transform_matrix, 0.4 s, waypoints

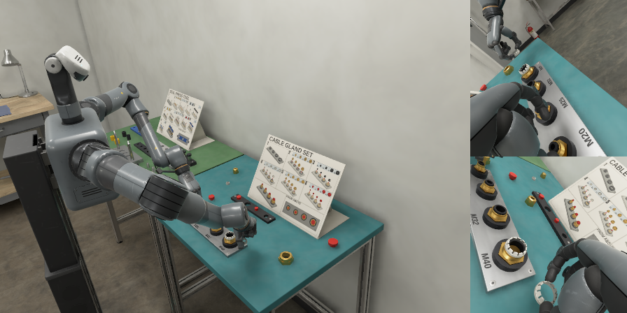R 482 -258 75, 0 -1 -100, 67 74 -1, 14, tips 17 25 108, 26 66 109, 6 44 70, -13 40 63. L 402 89 66, 2 -1 -100, -17 99 -1, 26, tips 17 -17 108, 27 -75 109, 6 -44 75, -13 -40 66. Base. Camera 68 -1247 959, 34 82 -45, 90 -42 -9
right matrix: -0.739 0.674 -0.003 0.482 0.674 0.739 -0.005 -0.258 -0.001 -0.006 -1.000 0.075; gripper: 0.014; thumb: 0.017 0.025 0.108; index: 0.026 0.066 0.109; middle: 0.006 0.044 0.070; ring: -0.013 0.040 0.063
left matrix: -0.985 -0.169 0.024 0.402 -0.169 0.986 -0.006 0.089 -0.023 -0.010 -1.000 0.066; gripper: 0.026; thumb: 0.017 -0.017 0.108; index: 0.027 -0.075 0.109; middle: 0.006 -0.044 0.075; ring: -0.013 -0.040 0.066
base: 0.000 0.000 0.000

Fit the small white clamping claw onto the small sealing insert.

right matrix: -0.783 0.622 0.001 0.464 0.622 0.783 -0.002 -0.154 -0.002 -0.001 -1.000 0.084; gripper: 0.011; thumb: 0.018 0.026 0.107; index: 0.026 0.064 0.108
left matrix: -0.996 -0.084 0.013 0.366 -0.084 0.996 -0.004 0.235 -0.013 -0.005 -1.000 0.054; index: 0.026 -0.074 0.109
